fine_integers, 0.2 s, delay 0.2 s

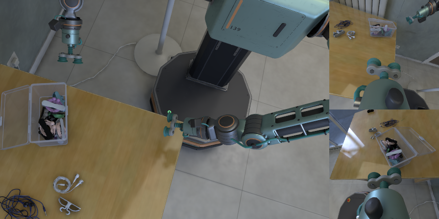R 384 -531 157, 71 18 -68, 19 -98 -6, 40. L 483 -178 151, 3 -87 -49, -100 -4 1, 40. Camera 828 -226 1075, -39 3 -92, -27 95 14
38351,-53094,15700,-27558,-2334,-11864,4000,48339,-17810,15072,16126,-15427,9334,4000

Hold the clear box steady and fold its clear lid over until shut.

39452,-58523,12830,-25608,-4720,-14057,4000,46523,-25899,10129,14896,-13560,11233,4000
